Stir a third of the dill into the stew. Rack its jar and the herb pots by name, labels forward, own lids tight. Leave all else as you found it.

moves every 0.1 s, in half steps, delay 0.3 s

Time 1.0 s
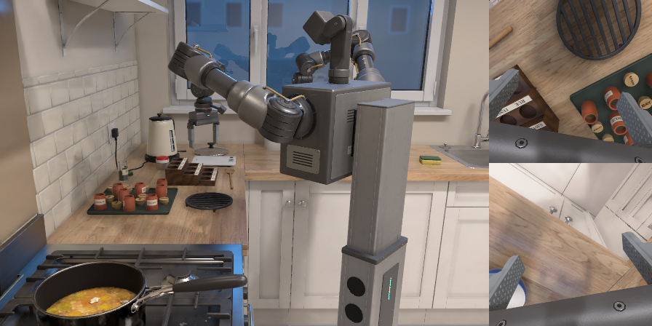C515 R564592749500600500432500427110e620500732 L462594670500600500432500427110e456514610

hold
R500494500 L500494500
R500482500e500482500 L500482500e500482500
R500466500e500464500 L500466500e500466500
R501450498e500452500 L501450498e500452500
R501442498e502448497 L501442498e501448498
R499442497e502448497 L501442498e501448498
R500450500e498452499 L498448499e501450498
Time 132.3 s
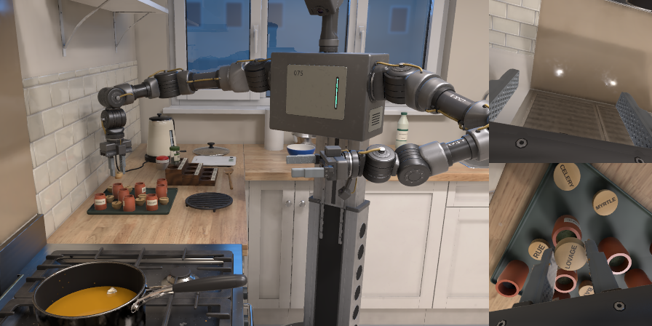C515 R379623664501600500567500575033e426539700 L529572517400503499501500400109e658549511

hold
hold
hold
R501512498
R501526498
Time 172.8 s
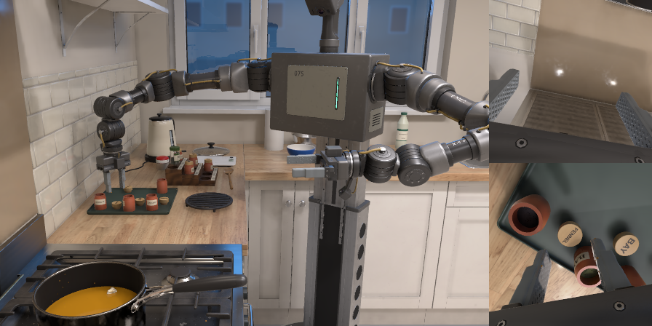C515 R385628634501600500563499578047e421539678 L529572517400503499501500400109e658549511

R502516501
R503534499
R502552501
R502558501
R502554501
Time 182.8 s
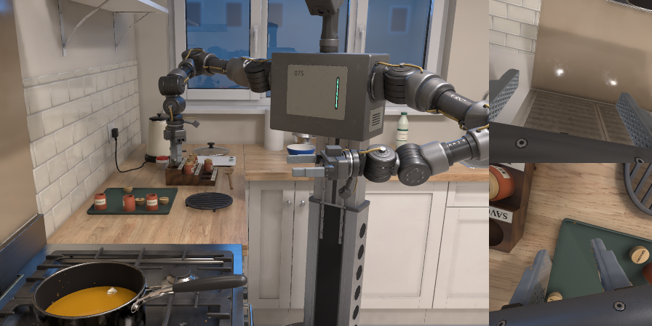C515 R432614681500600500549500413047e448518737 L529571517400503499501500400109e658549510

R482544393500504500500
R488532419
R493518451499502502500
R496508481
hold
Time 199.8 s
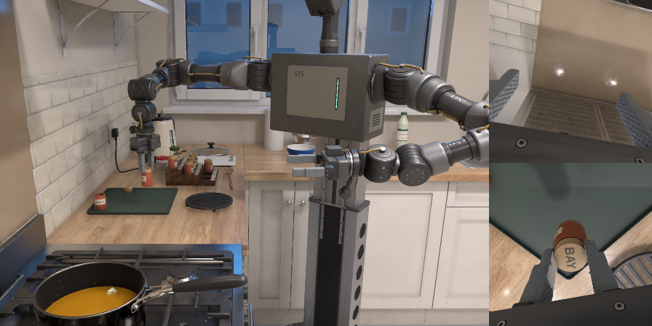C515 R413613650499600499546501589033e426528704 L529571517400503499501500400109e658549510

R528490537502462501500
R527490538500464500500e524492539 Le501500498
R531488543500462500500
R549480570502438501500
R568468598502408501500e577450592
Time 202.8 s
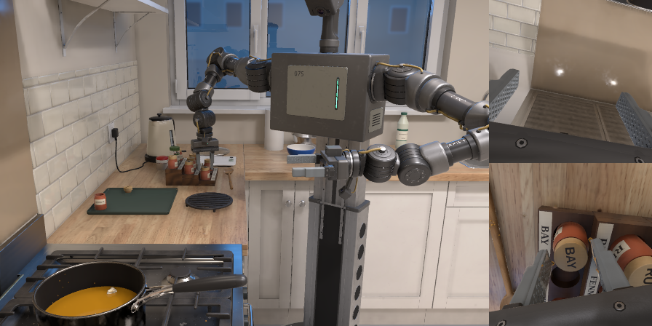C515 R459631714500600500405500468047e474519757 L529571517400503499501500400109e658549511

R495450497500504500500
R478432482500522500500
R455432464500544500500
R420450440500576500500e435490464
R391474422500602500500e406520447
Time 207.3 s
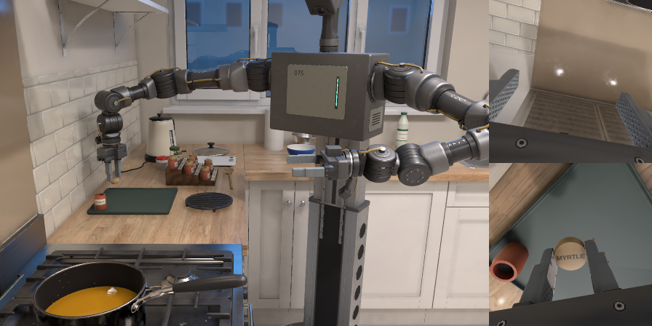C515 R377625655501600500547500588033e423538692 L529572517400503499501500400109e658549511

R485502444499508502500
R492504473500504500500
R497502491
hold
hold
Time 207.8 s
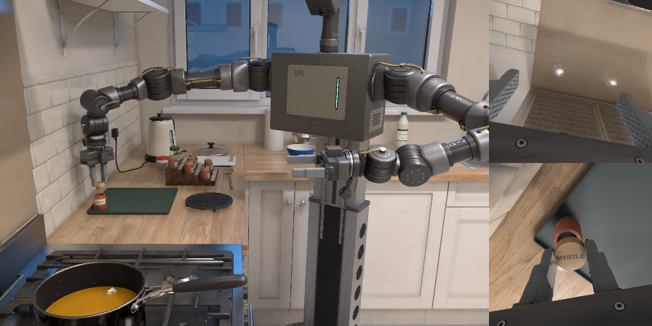C515 R371623634500600500556500583033e421535664 L529572517400503499501500400109e658549511

hold
R502512501
R503524499
R503530499
R501528498
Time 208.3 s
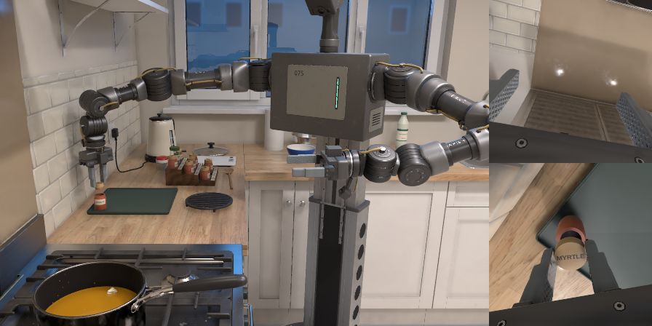C515 R371623633500600500556500583033e421536661 L529572517400503499501500400109e658549511

R500530500
R500530500
R500534500
R500536500
R500538500
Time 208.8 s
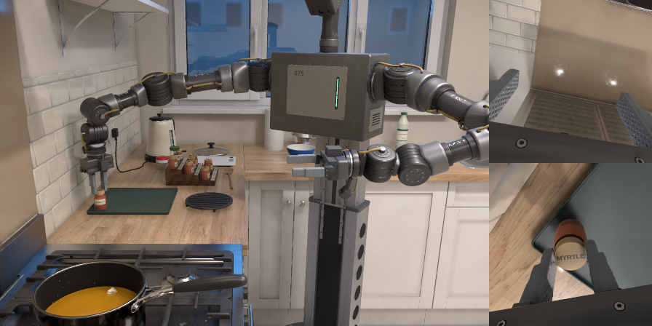C515 R371631633500600500556500583033e422540660 L529571517400503499501500400109e658549511

R499534502
R499518502
R499498502
R499472502
R500448500
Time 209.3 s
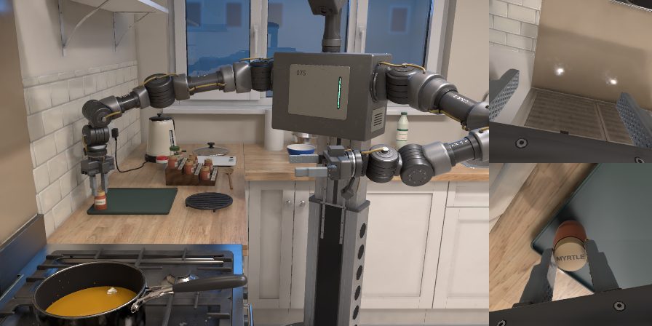C515 R371631633499600500556501583033e423542657 L530571517400503499501500400109e658549511

R503436499
R504442501
R503464499
hold
hold
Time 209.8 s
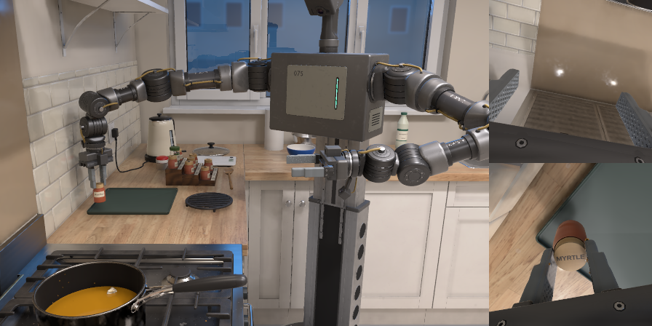C515 R371621633500600500556500583033e421535662 L529571517400503499501500400109e658549511

R499502502
hold
hold
hold
hold
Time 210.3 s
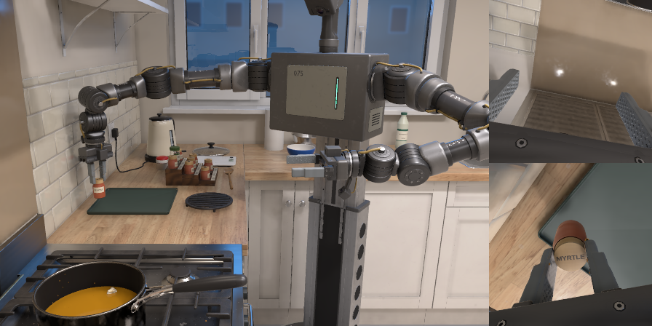C515 R371620633500600500556500583033e421534662 L529572517400503499501500400109e658549511

hold
hold
hold
R516492519500494500500e495482543
R534486538500488500500e494468586
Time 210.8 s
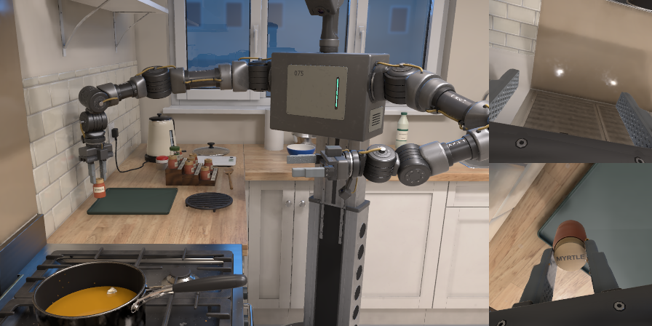C515 R371620633500600500556500583033e421534663 L529572517400503499501500400109e658549511

R558478564496480502500e500464641
R572472582493474503500
R585466595492470504500
R594466604495466504500
R598464607497464505500
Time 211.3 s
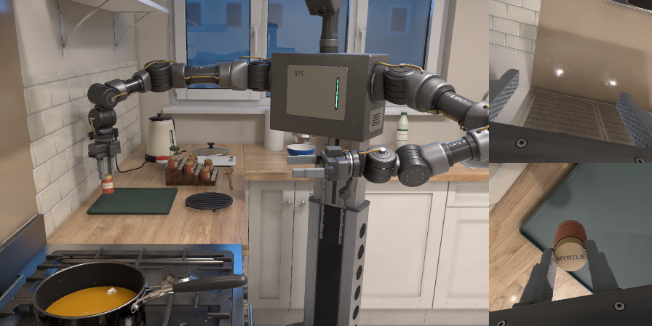C515 R378617641499600499548501588033e421529677 L529572517400503499501500400109e658549511

R598464607497464505500
R596466608499466504500
R596468608501466506500
R595466609502466504500e591496614 Le501500498
R595464609503464502500e600472606
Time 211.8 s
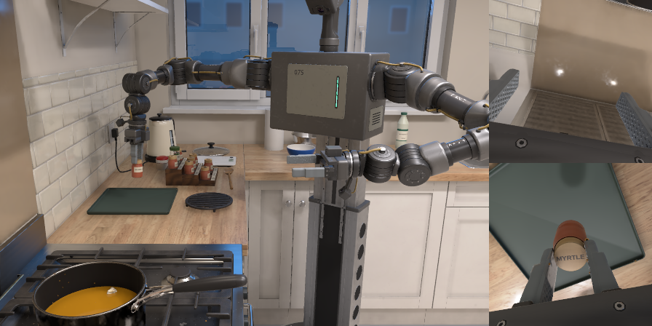C515 R401609666495600494521507597033e432528717 L529572517400503499501500400109e658549511

R596456610506464502500e606438596
R597452609507464500500e614408584
R596458610508464498500e620388566
R596470610507462497500e629384553
R594504607508462496500e619422543
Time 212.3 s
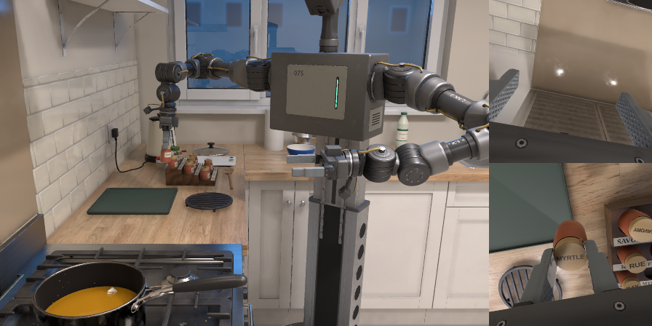C515 R424600692492600495492504600033e455524745 L529572517400503499501500400109e658549510

R590542601506462495500e605476538
R582572593505464493500e587520536
R575586588503466492500
R561584569502472494500
R545576548501480496500
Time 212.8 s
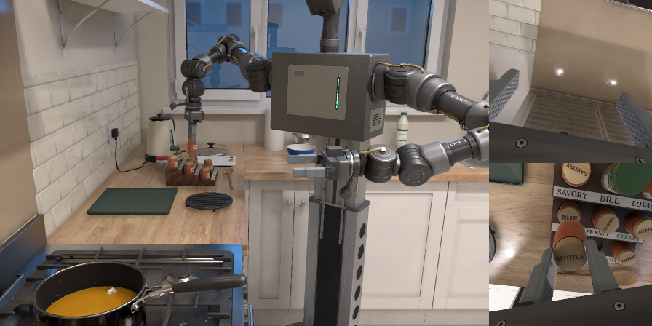C515 R448601718496600499462499592033e484504758 L529572517400503499501500400109e658549510

R525566524501488498500
R510564510e500552507
R502554501
R500544500
R499534502
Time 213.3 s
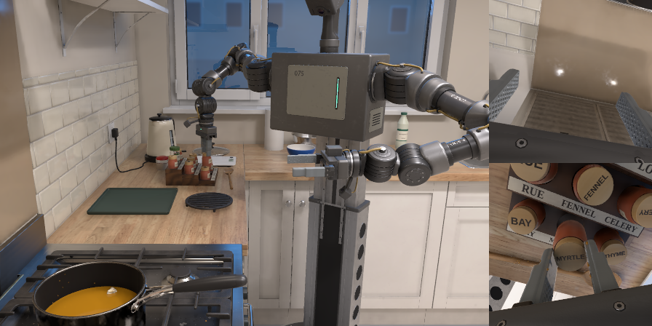C515 R459620731500600500446500584033e496514763 L529571517400503499501500400109e658549510

R500528500
R500518500
hold
hold
R500502500
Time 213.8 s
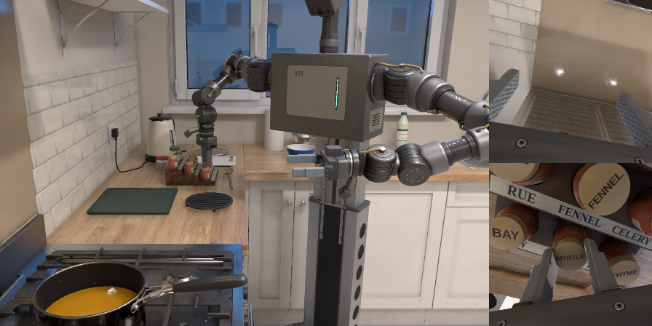C515 R459630731500600500446500584033e495522764 L529571517400503499501500400109e658549510

hold
R500502500500500500514
hold
hold
hold
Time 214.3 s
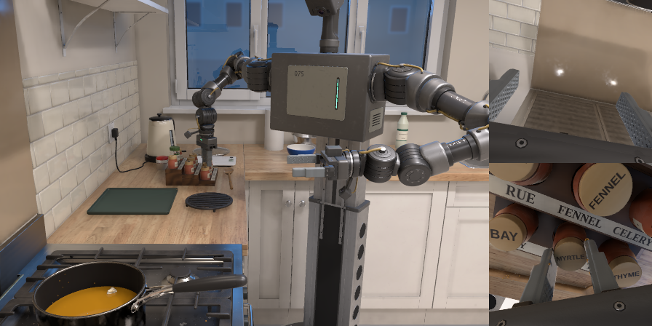C515 R459630731500600500446500584033e494523764 L529571517400503499501500400109e658549510

R500492500
R501470498
R500446500
R498422503e518444498
R493414514501512498540e518438495
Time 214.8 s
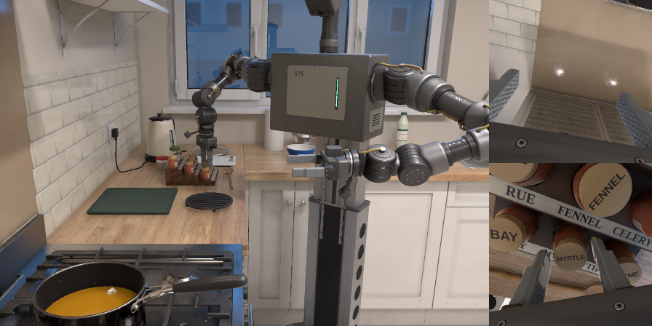C515 R459630731500600500446500584047e494523764 L529571517400503499501500400109e658549510

R472420544504552498540e510440492
R454430570507590497540e498452489
R443436582507612497540e497462491
R443432582504620498533e492470490
R450428575501620498500e494460488
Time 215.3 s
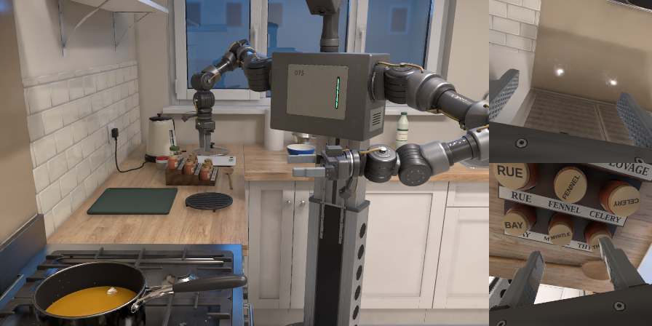C515 R456612736501600502464499593070e498510763 L529571517400503499501500400109e658549510

R457420565500622500500e490450483
R465418554497620501500e497450483
R469422542494610501500e496450481
R475436529493588500500e499462484
R482456519493560500500
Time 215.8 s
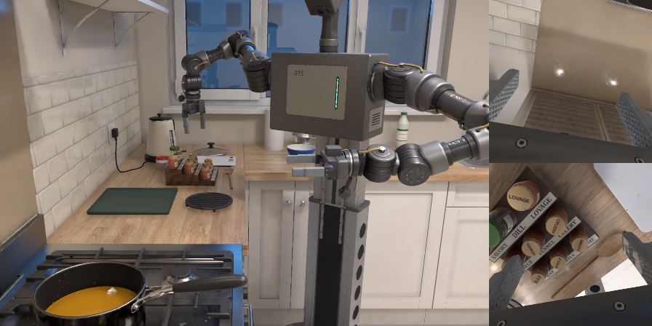C515 R443592755504600499567498574110e496497759 L529571517400503499501500400109e658549510

R492478509497532501500
hold
hold
hold
R500500500
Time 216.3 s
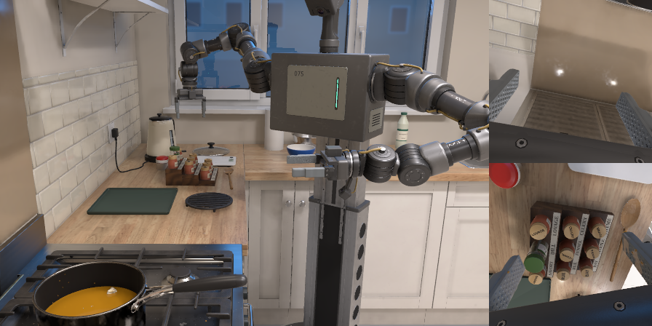C515 R439582759502600494593500536110e496492757 L529571517400503499501500400109e658549510

hold
hold
hold
hold
hold
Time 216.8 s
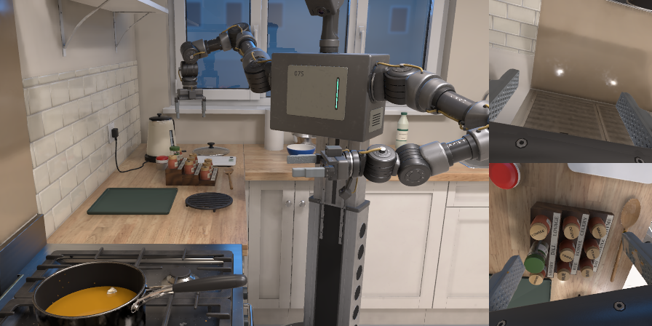C515 R439582759502600494593500536110e496492757 L529571517400503499501500400109e658549510

hold
hold
hold
hold
hold
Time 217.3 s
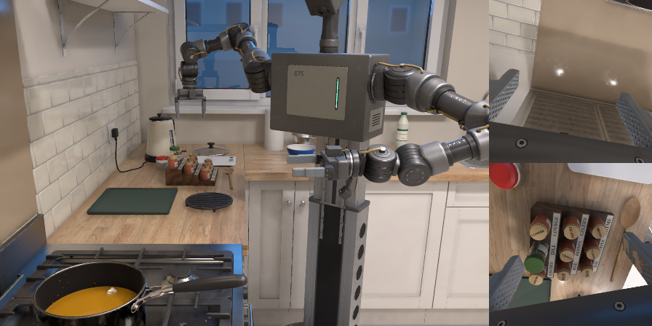C515 R439582759502600494593500536110e496492757 L529571517400503499501500400109e658549510

hold
hold
hold
hold
hold
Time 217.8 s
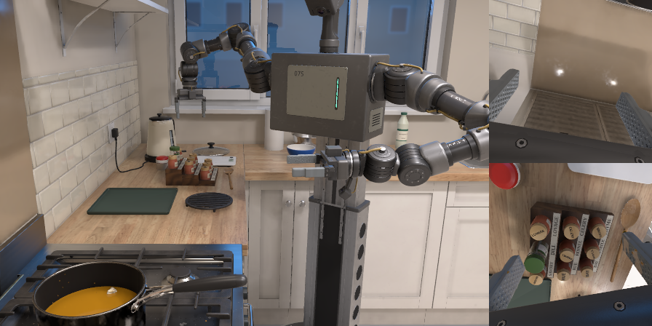C515 R439582760502600494593500536110e496492757 L529571517400503499501500400109e658549510

done
